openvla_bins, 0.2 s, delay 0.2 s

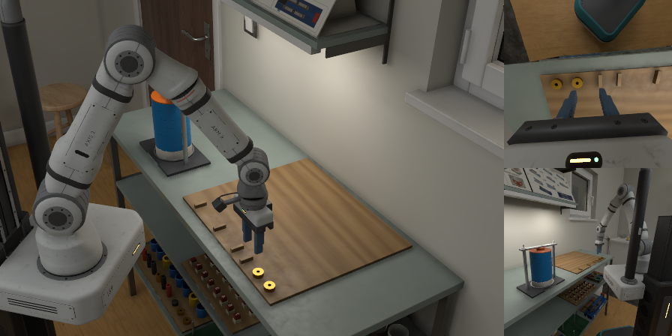R 2 183 1565, 0 83 55, -51 -48 72, 42. Base. Camera 1099, 0 -84 -54

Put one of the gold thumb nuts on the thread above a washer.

129 131 127 128 128 128 97 128 128 128
